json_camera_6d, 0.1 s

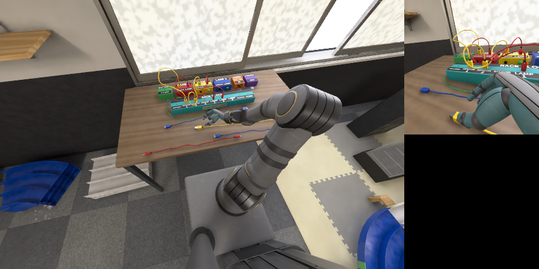R 18 -70 708, -77 51 39, -28 -81 51, 15, tips 12 20 104, 12 59 106, 6 37 62. Base. Camera 625, 0 -53 -85
{"arm": {"position": [0.018, -0.070, 0.708], "rotation": [-0.572, -0.279, -0.771, -0.285, -0.814, 0.506], "gripper": 0.015, "thumb": [0.012, 0.020, 0.104], "index": [0.012, 0.059, 0.106], "middle": [0.006, 0.037, 0.062]}, "base": [0.000, 0.000, 0.000]}

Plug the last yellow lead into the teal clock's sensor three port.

{"arm": {"position": [0.043, -0.064, 0.723], "rotation": [-0.526, -0.387, -0.758, -0.142, -0.838, 0.526], "gripper": 0.015, "thumb": [0.013, 0.021, 0.105], "index": [0.012, 0.059, 0.106], "middle": [0.006, 0.037, 0.062]}, "base": [0.000, 0.000, 0.000]}
